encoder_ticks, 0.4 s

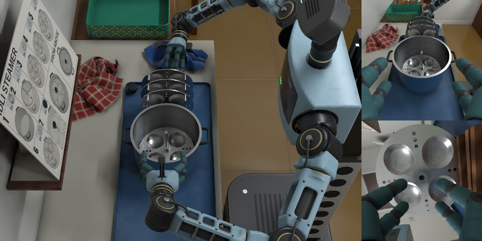R joints 42 67 -75 71 -4 76 -114, 456 -268 109, 16 98 -7, -17 -4 -98, 37, tips 18 -26 131, 19 27 131, -19 27 131, -19 -27 131. L joints 52 67 -42 92 -43 80 -161, 476 219 290, 0 -90 -44, -100 0 0, 90, tips 19 53 131, 19 -53 131, -19 -53 131, -19 53 131. Torso joints 703. Base. Camera 435 930 1503, 0 -57 -82, -100 0 0
2531,2807,1192,2859,2002,2914,748,37,18,-26,131,19,27,131,-19,27,131,-19,-27,131,2638,2809,1569,3094,1554,2961,212,90,19,53,131,19,-53,131,-19,-53,131,-19,53,131,703,0,0,2048

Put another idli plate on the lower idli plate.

2521,2802,1195,2914,2004,2857,747,28,18,-21,130,19,20,130,-19,21,130,-19,-20,130,2638,2809,1569,3094,1554,2961,212,90,19,53,131,19,-53,131,-19,-53,132,-19,53,131,703,0,0,2048
